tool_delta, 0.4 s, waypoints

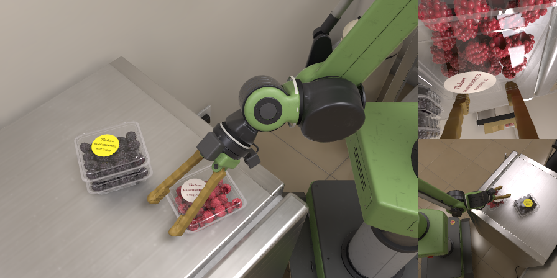R -79 676 343, -64 64 -43, 55 0 -83, 60. Camera 715, -1 80 60, 100 1 0

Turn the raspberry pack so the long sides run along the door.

R536501457482500485500
